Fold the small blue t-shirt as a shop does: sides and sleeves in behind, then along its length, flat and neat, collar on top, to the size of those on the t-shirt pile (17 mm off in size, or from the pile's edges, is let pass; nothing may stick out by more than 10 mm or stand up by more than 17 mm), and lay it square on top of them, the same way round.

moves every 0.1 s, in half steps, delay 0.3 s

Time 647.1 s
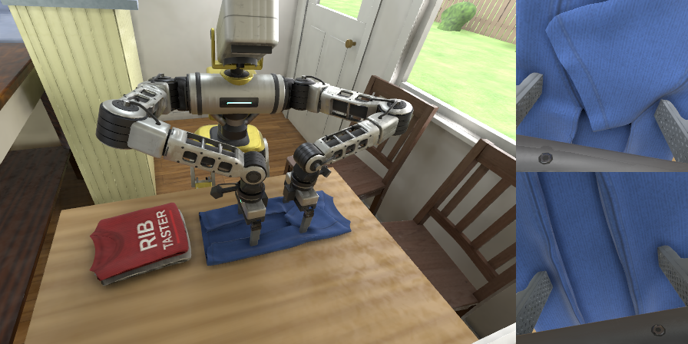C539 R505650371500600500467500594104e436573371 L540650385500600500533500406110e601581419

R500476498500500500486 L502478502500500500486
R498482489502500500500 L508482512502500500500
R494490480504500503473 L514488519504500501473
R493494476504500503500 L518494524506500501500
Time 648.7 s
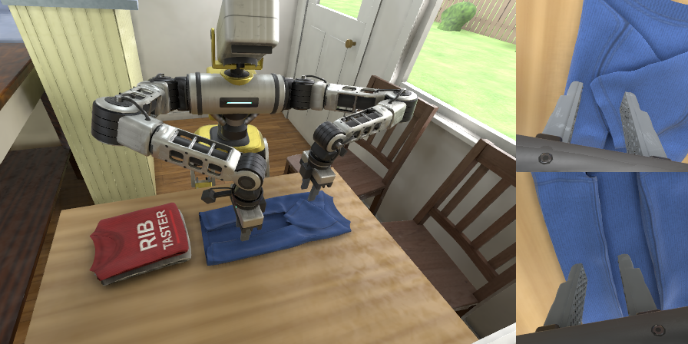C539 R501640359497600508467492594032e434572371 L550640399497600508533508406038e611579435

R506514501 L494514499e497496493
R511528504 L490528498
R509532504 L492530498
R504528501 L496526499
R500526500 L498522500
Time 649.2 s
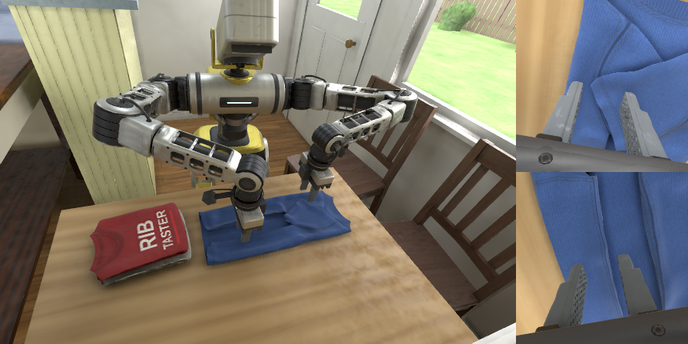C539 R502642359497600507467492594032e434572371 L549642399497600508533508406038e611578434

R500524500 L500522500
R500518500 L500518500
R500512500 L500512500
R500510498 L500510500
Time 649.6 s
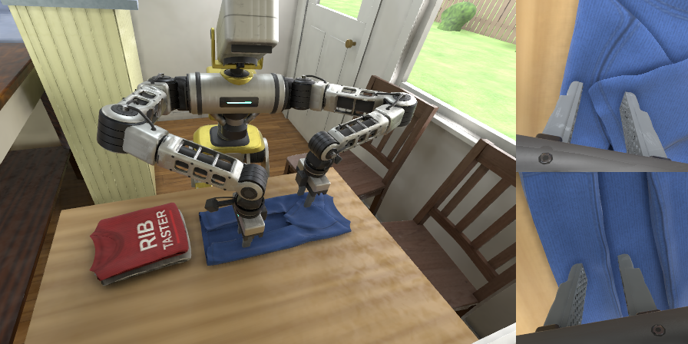C539 R503648359497600507467492594032e436576371 L548648399497600508533509406038e610580432

R500510498 L500508500
L500506500
R500502500500500500496 L500504500500500500494
R500504498 L500504498
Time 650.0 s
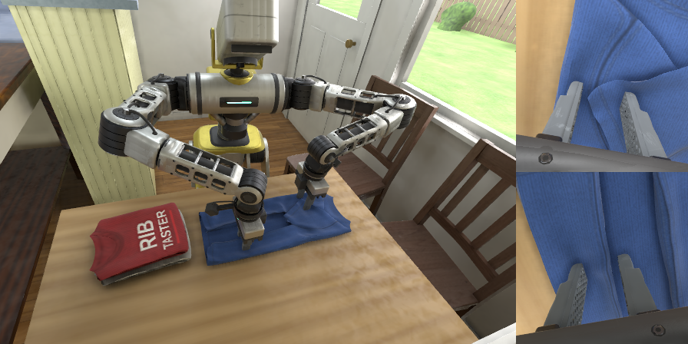C539 R503651359497600507467492594032e436577370 L548650399497600508533508406038e610582432

R503504496500500500496 L502504498502500500496
L503504496
R501502496502500500495 L503504496502500500495
R501502496 L501504494
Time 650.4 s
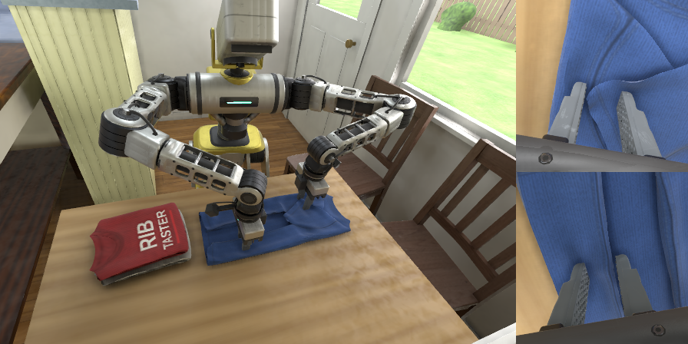C539 R503651359497600507467493594024e436577370 L548650398497600507533508406028e610582432

R501502496500500500497 L501504494500500500495
R501504494 L503504495
R501504494500500500496 L503504496502500500496
L503504495
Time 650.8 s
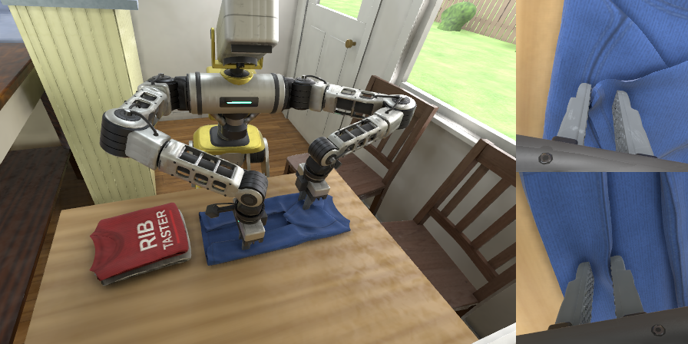C539 R503651358497600507467492594016e437578370 L549651397497600508533508406018e610582431

R501502496500500500497 L503504495500500500496
R503504495 L503504495
R503504496502500500497 L503504496500500500497
R501502496 L503504495
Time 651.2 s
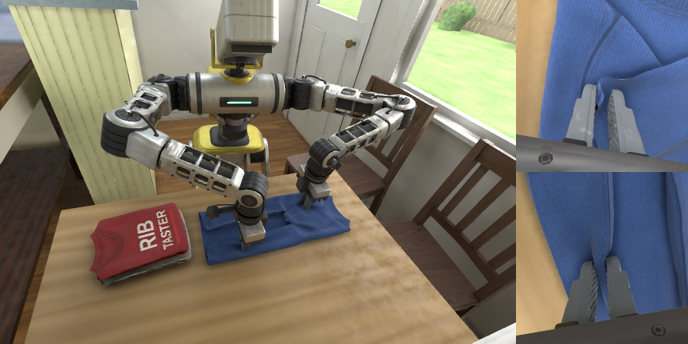C539 R503651357498600507467493594007e437578370 L549651396497600508533509406009e610582431

R501502496500500500504 L501504494502500500504
hold
R500504498500500500497
hold
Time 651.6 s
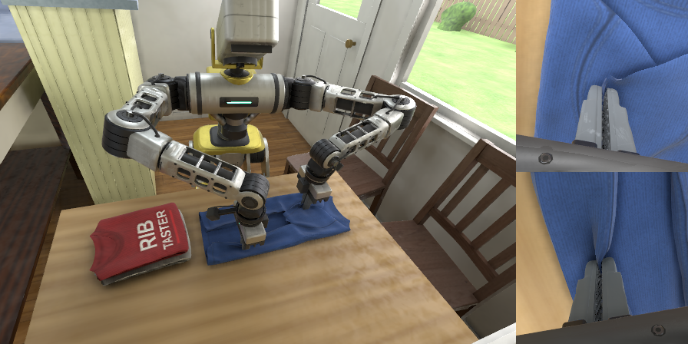C539 R504651357497600508467492594003e438578370 L550651395497600508533508406003e610582431

L502504500500500500495
hold
hold
hold
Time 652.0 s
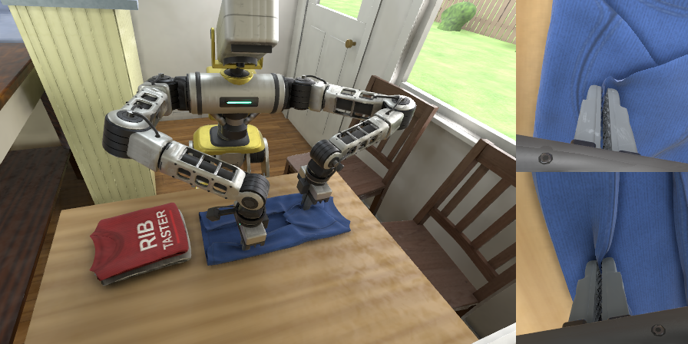C539 R504651356498600507467492594003e438578370 L550651395497600508533509406005e609582431

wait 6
R500498500492500498500 L500496500496500499500
R500492502483500494500 L500490502491500496500
R500488502479500492500 L500486502487500495500
R500486502479500492500e478470506 L500484502487500495500
R500486502479500492500 L500484502487500495500
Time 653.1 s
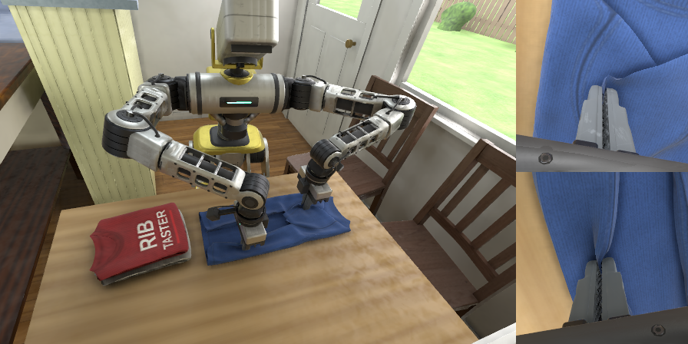C539 R504651356498600505467494594003e437578370 L550650395497600507533507406003e610582431

R498488502479500494500 L500484502487500495500
R500492502487500495500
R500498500
hold
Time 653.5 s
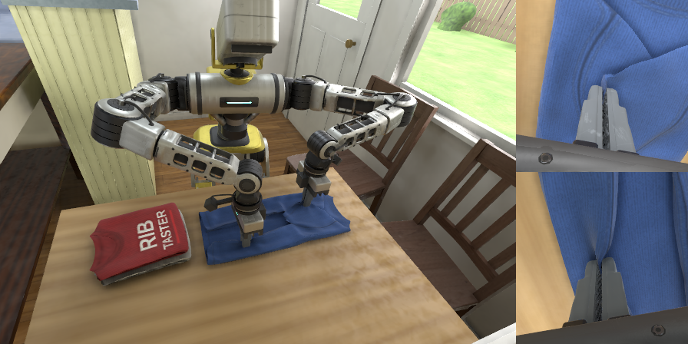C539 R504648357504599489467511594003e433572371 L549647395501600497533497406003e610581433

hold
hold
R499500504496500499500 L499500504498500500500
R496502507490500498500 L498500508496500499500
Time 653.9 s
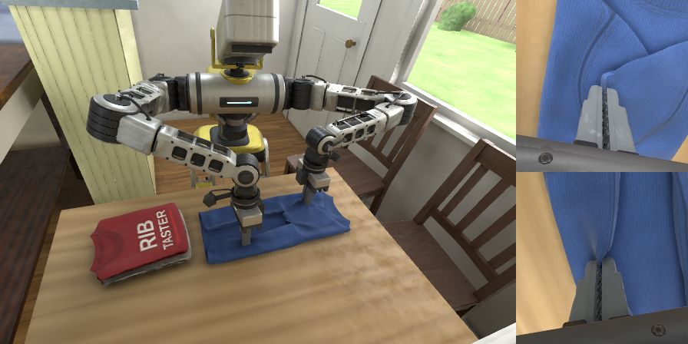C539 R504648357506598484467517593003e432571372 L549646395502600494533493406003e611580434

R496502509489500496500 L496500509
R498502510489500496500 L496502509498500498500
R498502510489500496500 L496502509496502497500
R498500510489500496500 L498502510
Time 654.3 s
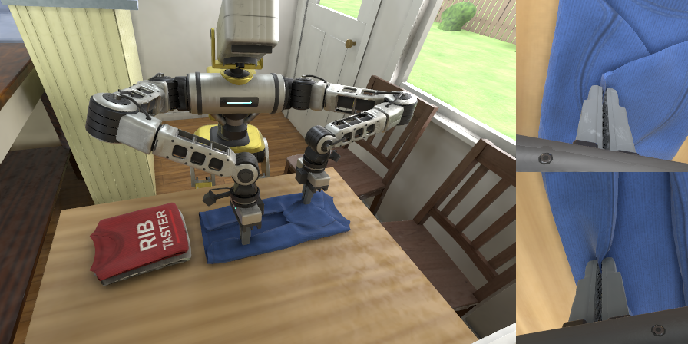C539 R503648358507598481467521592003e432570372 L549646396502600492533492406003e611580434

R496500507489500496500 L498502508498500500500
R496502507489500496500 L496502507496500499500
R496502509490500498500 L496500509
R496502509488502498500 L496500509496498499500
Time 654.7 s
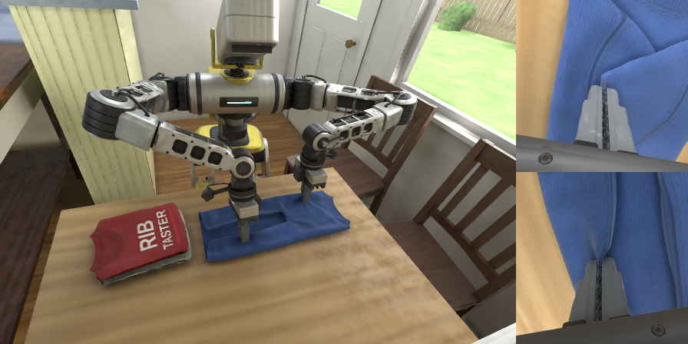C539 R503648360510596472468529590003e430569372 L549646398503599490532490406003e611580434

R496502507488502498500 L498502508e502494502
R496502507491500496500 L498502508498500500500
hold
R500502502496500499500
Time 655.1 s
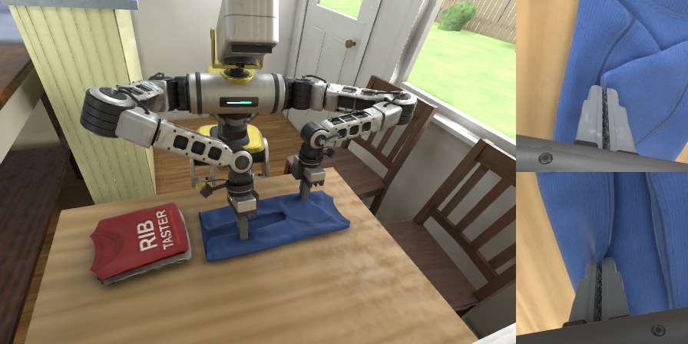C539 R502648361512593464470538588003e430568373 L548646400504599488533487406003e611580435

hold
R500500500 L500500502
hold
hold
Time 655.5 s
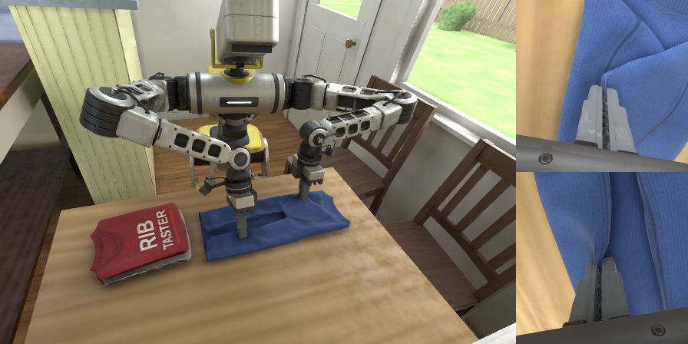C539 R502649362514591460470542586003e430568373 L548647401504599487533486406003e611580435

hold
R500504500513500505500 L500506500508500502500
R500506502525500509510 L500510502517500506510
R500504502527500508504e500500500 L498508502517500506505
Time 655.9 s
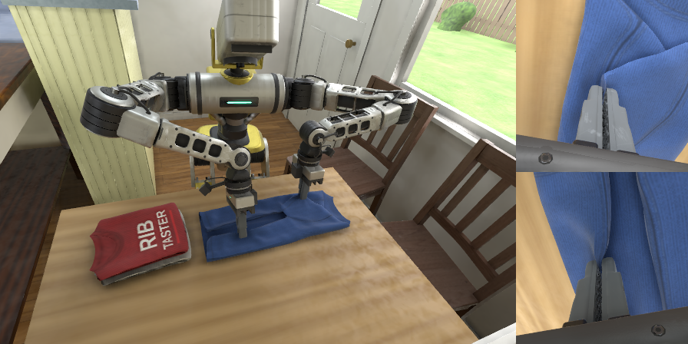C539 R502649362514591460470543586003e430568373 L548647401504599487533487406003e611580435

R499502504523500507503 L498502502511500504500
R499502504519500506500 L500500502507500504504
R499502504519500506506 L500500502507500504509
R499500504519500506500 L499500504509500504500
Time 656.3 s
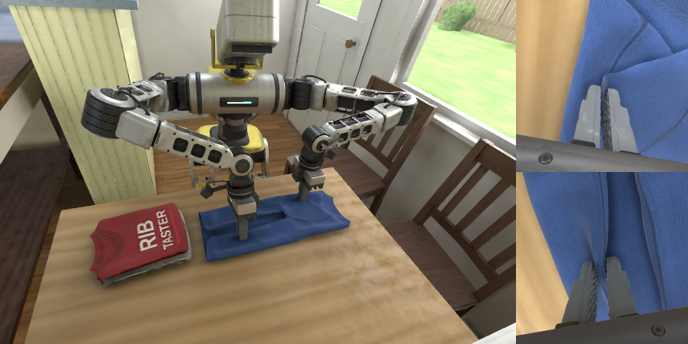C539 R501649363509596475469527591005e430568372 L547648402501600497533497406005e611580434

R499502504519500506500 L499500504510500502500
R499502506513498505500 L499502506508500502500
R496502507509500504500 L496502509506500501500
R496500509507500504500 L495500513505500503500
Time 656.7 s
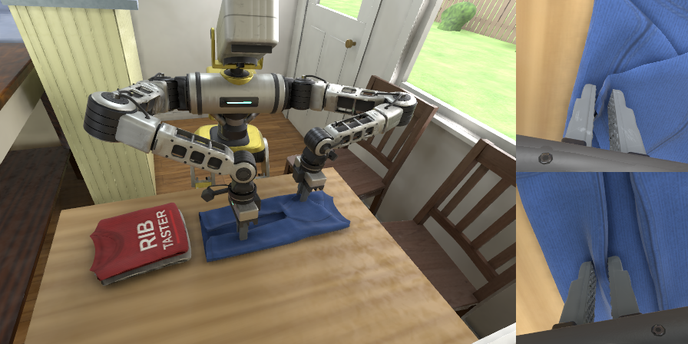C539 R501650364504599489468512594014e431570372 L547648402498600504533504406014e611581434

R496500509505500503500 L495500513505500503500
R496502509505500503500 L495500513506500501500
R496502511508500502500 L496500511506500501500
R496502509508500502500 L496500511507500504500
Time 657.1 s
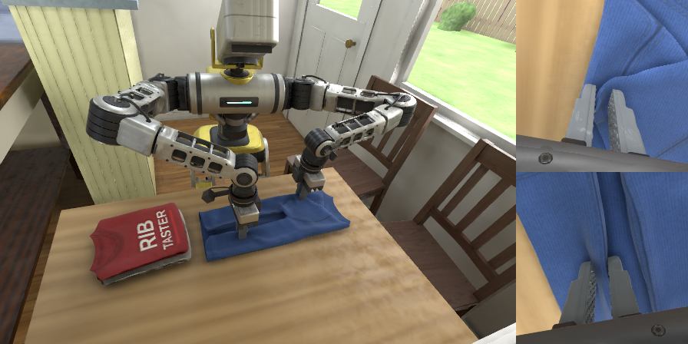C539 R501650365501600496467504594014e432572372 L546648404497600508533509406014e611581433

R496500509507500504500 L496500511507500504500
R498500512507500504500 L496502511506500501500
R496498509506500501500 L496498511506500501500
R495484505502498500500 L497484505502502500500
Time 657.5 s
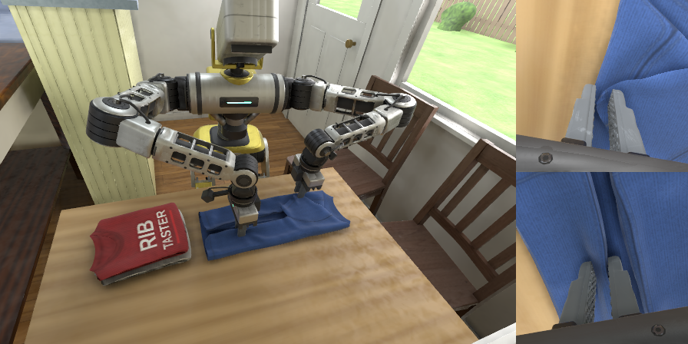C539 R500650367500600501467499594014e432572371 L545648407495599513533514407014e611582433

R495466503498494500504 L499470496498502500504
R496456501496492499500 L498464491498504500500
R494456501496492499500 L498462489498504500500e498478500
R494458499496492497500 L498462491496502499500e498476502
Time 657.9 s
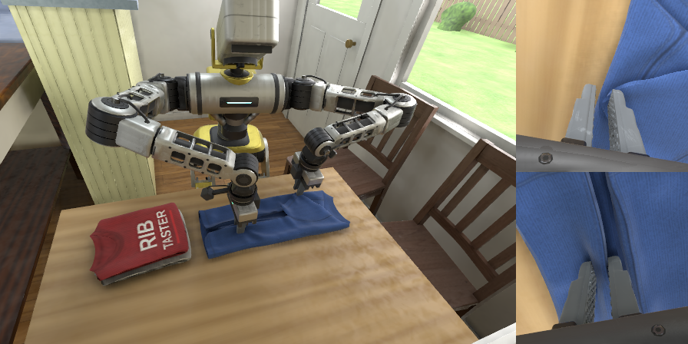C539 R499648369499600504466496594014e431572371 L545646409495599516532517407014e611581433

R494460501496492497500 L497464493496502499500
R496476501496496499500 L499478496
R500490500498498500503
hold
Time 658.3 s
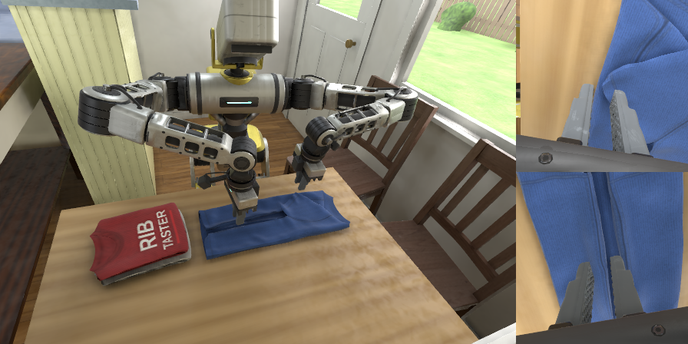C539 R498638369500600501460499592018e428567373 L544638407495599513530514406018e610577433

hold
R500502500
hold
hold
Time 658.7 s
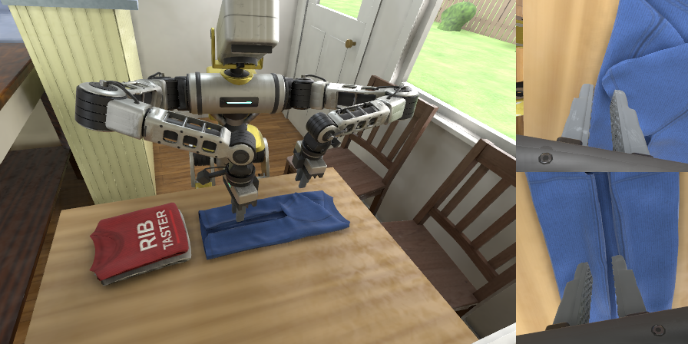C539 R498636369500600500459500591021e427566374 L544636406495599513529514405018e610576433

hold
R487498503500486500500 L498496481498512502504
R476496509500472500504 L497492463498524502507
R471494512500466500500 L497490454498530502500
R471494512498464502500 L497490456496530501500
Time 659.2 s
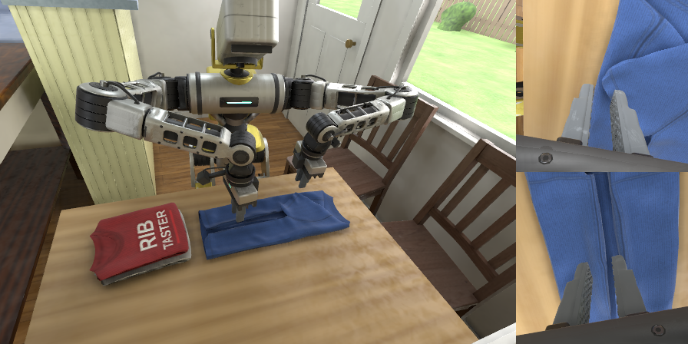C539 R497636369500600500458500591021e427566373 L544636406495599513528514405018e610576433

R471494510498464502500e470492508 L497490456495530503500
R471494510500466500505 L497490456495530503505
R471494512500466500500 L497492456496528501500
R471494512500466500500 L497492456496528501500
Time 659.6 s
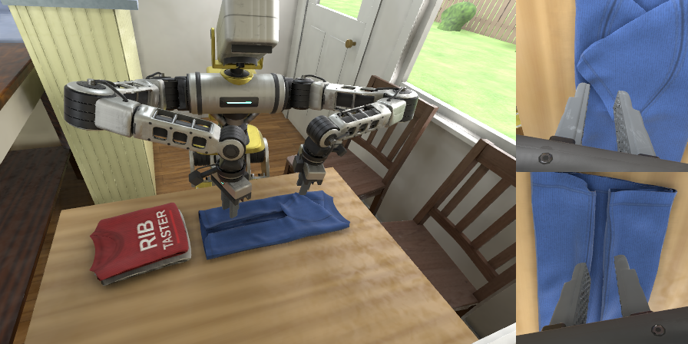C539 R491635372500600499436501577025e421566374 L544634396497599511507512401025e607575428

R471494510500466500500 L497490454496530501500e486492481
R471494510500466500505 L497490454496530501505e484490480
R471494512500466502500 L497490456496528501500
R473494511500466502500 L494492458495528503500
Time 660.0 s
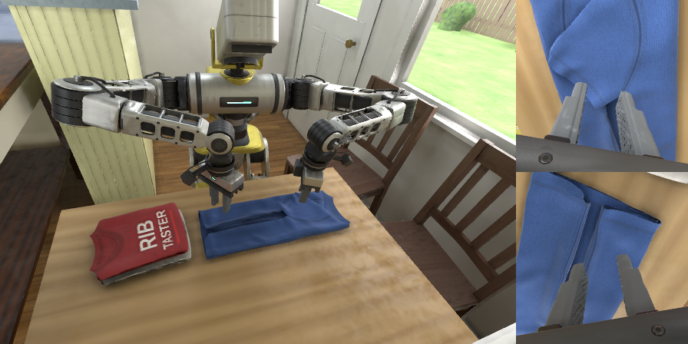C539 R485634374501600499419501558030e415566376 L543632387497600509485509402030e604575424

R482500509500468500500 L483496464495530503500
R489506504498472498500 L467500471496532501500
R491508502498474500500 L460502474498532500500
R493506503500474500503 L460502474498532502503
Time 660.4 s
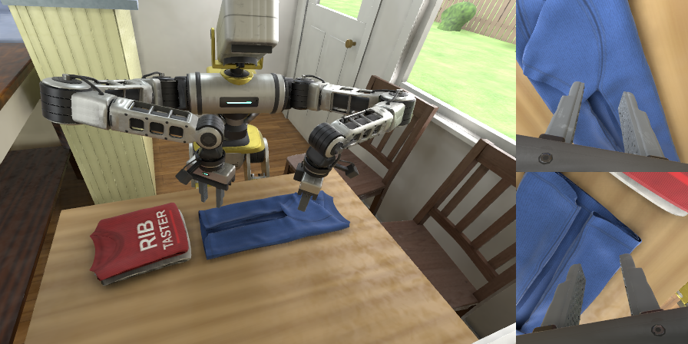C539 R479633377500600498406501535035e408566378 L542630378497600507464506407035e600574419

R493506503500474500500 L460502474498532502500
R493506503500474498500 L459502473498530502500
R493506503498474498500e493500505 L459500473498530502500
R493506503498474500500 L460500474498532502500
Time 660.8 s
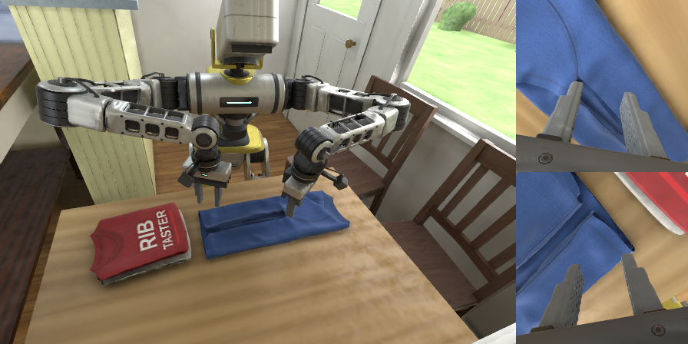C539 R477634377502600498401502516038e405568379 L533630372498600506442504418038e593575412

R493506503500474500500 L460502476498532502500e462494476
R491508502500474500503 L460504476498532502503e460498476
R491508502498474500500 L460502474498532502500
R493506503498474500500 L460502474498530502504
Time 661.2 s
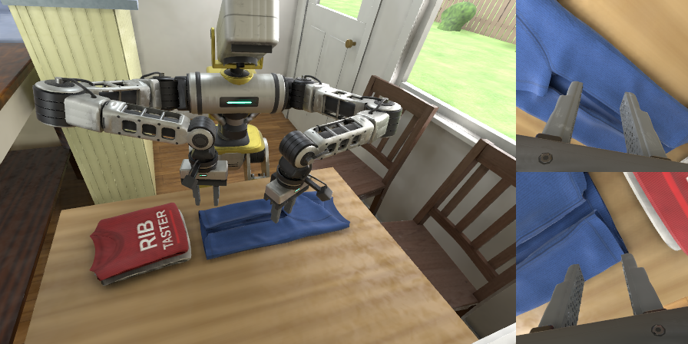C539 R476635378503600497400503496038e403569380 L525631366499600505425503434038e585575405

R493506503500472498500 L460502474498530502500
R494506501500474498500 L464500476498530502500
L477500485498518502500
R500502500500496500500
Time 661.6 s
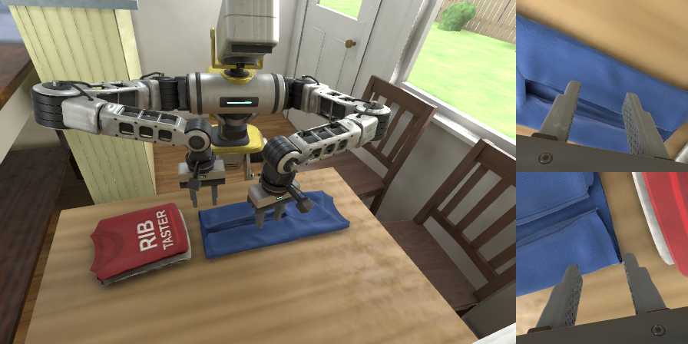C539 R474637379504600497403503476041e401571380 L516631361499600504411501453042e577576400

R500500500 L500500500500500500500
hold
L496502499
R500502500 L479508494500502500500
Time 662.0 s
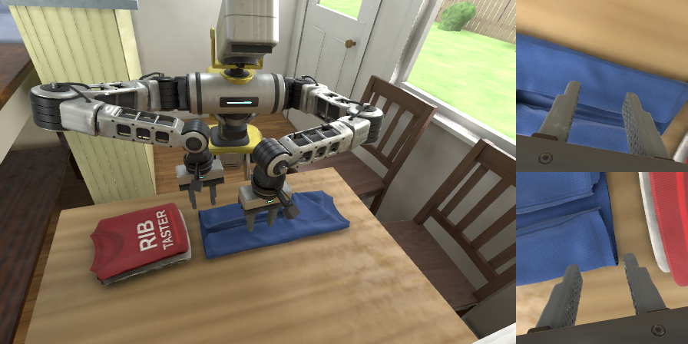C539 R474638379505600498406504467041e400572381 L512631358499600503407500464042e571577398

R500506500 L457516491500502498500
R500508500 L445518489501502496500
R500508500 L445518489e442502484
R500506500500500498500 L447518489500502498500
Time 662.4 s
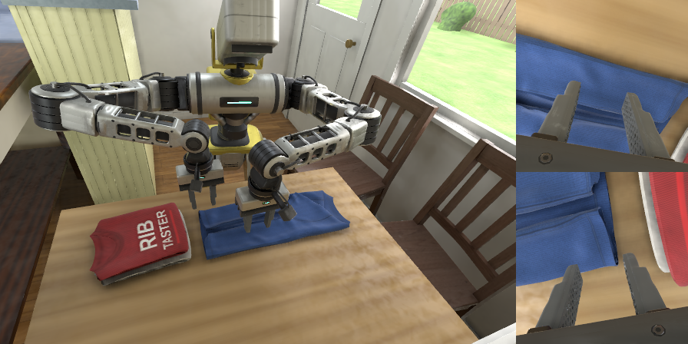C539 R474638379505600498406504467041e400572381 L509632357499600504407500465042e570577397

R500506502 L447518489500502498500
R500506502 L445518489500502498500
R500508500 L445518489500502498500
R500508500 L447518489500502498500
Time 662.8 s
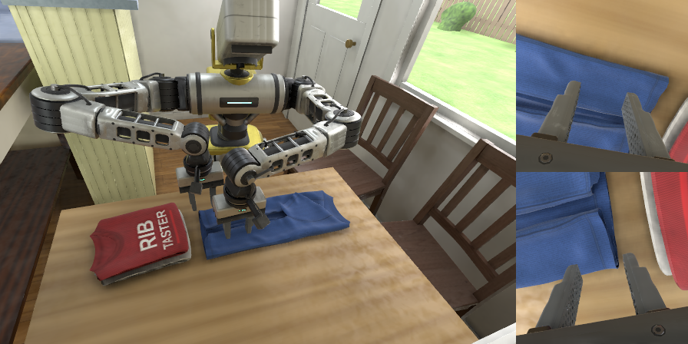C539 R474639379505600498406505467041e400573381 L497636355501600505406503466042e557578394

R500506500500500498500 L451518490500502498500
R500504500 L468512496
hold
L500500498498500500500
